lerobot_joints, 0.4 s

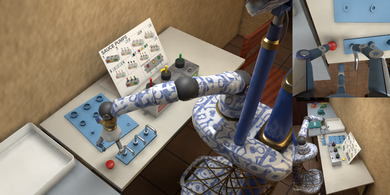R joints -77 62 -40 67 39 64 163, 381 493 905, 0 -1 -100, -60 -80 1, 68, tips 0 -42 146, 36 21 146, -36 21 146. Torso joints 580. Base. Camera -316 1070 2153, 45 -53 -72, -77 -64 -1
{"j1.pos": -77.2, "j2.pos": 61.7, "j3.pos": -39.7, "j4.pos": 67.2, "j5.pos": 38.7, "j6.pos": 64.1, "j7.pos": 162.9, "grip.pos": 48, "thumb_x.pos": 0.0, "thumb_y.pos": -41.9, "thumb_z.pos": 146.3, "index_x.pos": 36.3, "index_y.pos": 20.6, "index_z.pos": 146.4, "middle_x.pos": -36.2, "middle_y.pos": 21.3, "middle_z.pos": 146.4, "t1.pos": 579.5, "forward.pos": 0.0, "left.pos": 0.0, "turn_left.pos": 0.0}

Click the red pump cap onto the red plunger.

{"j1.pos": -75.4, "j2.pos": 71.0, "j3.pos": -36.8, "j4.pos": 53.9, "j5.pos": 38.5, "j6.pos": 65.0, "j7.pos": 163.5, "grip.pos": 47, "thumb_x.pos": 0.0, "thumb_y.pos": -42.4, "thumb_z.pos": 146.2, "index_x.pos": 36.6, "index_y.pos": 20.7, "index_z.pos": 146.5, "middle_x.pos": -36.4, "middle_y.pos": 21.7, "middle_z.pos": 146.6, "t1.pos": 579.6, "forward.pos": -0.1, "left.pos": 0.1, "turn_left.pos": 0.0}
